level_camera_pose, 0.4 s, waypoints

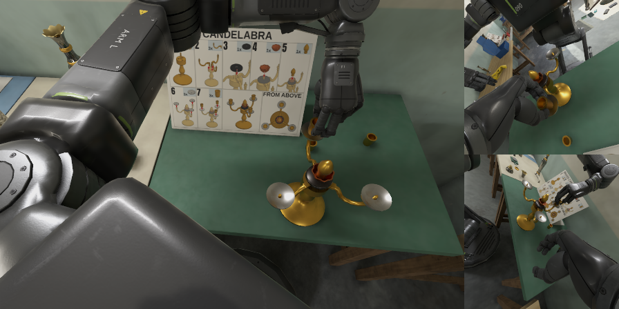R 407 387 60, 0 100 0, -68 0 74, 34, tips 14 23 124, 24 71 125, 7 71 125, -10 40 66, -21 39 59. L 177 396 319, 0 100 0, 2 0 100, 20, tips 14 -30 124, 24 -66 125, 6 -64 125, -10 -43 56, -22 -42 51. Base. Head 35 57. Camera 609, -2 85 52, 100 2 0
R602597265500600500432500574034t500500500i500500500m500500500r500500500l500500500 L544599330500600500502500600020t500500500i500500500m500500500r500500500l500500500 B500500500 E500500

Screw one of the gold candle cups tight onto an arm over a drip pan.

Ri499500500 L544599329499600501580500559005t502490497i499508498m500502499
